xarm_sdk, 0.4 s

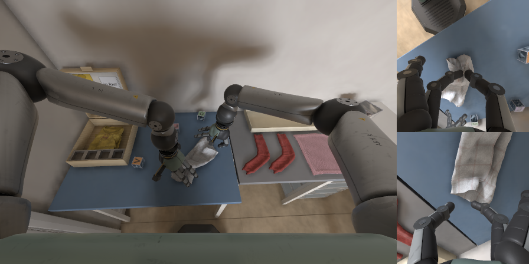R 553 -86 907, 6 10 -99, 45 88 12, 32, tips 0 -26 145, 23 102 129, 0 24 147, -23 102 129. L 380 98 966, 0 0 -100, 49 87 0, 0, tips 0 12 144, 23 -78 145, 0 -6 145, -23 -89 140. Base. Head 0 52. Camera 131 0 1545, 61 0 -79, 0 -100 0
right.set_servo_cartesian([552.6, -86.3, 907.1, 173.2, 0.4, 152.7])
right.set_gripper_position(212)
right.move_thumb(0.0, -25.5, 144.9)
right.move_index(23.0, 102.4, 129.0)
right.move_middle(0.0, 23.7, 146.5)
right.move_ring(-23.0, 102.3, 129.3)
left.set_servo_cartesian([380.5, 97.7, 965.9, 179.9, -0.3, 150.4])
left.set_gripper_position(0)
left.move_thumb(0.0, 11.8, 143.7)
left.move_index(23.0, -77.6, 145.3)
left.move_middle(0.0, -5.8, 144.7)
left.move_ring(-23.0, -88.8, 140.2)
base.move(0.0, 0.0, 0.0)
head.move(0.0, 52.1)

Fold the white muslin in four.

right.set_servo_cartesian([563.9, -76.6, 917.5, 173.8, 0.6, 155.0])
right.set_gripper_position(264)
right.move_thumb(0.0, -29.9, 145.0)
right.move_index(23.0, 102.0, 129.3)
right.move_middle(0.0, 28.6, 146.6)
right.move_ring(-23.0, 102.8, 128.9)
left.set_servo_cartesian([380.4, 97.7, 965.8, 179.9, -0.3, 150.4])
left.move_thumb(0.0, 3.2, 140.2)
left.move_index(23.0, -77.5, 145.3)
left.move_middle(0.0, 6.5, 138.3)
left.move_ring(-23.0, -89.0, 140.4)
head.move(0.0, 52.2)
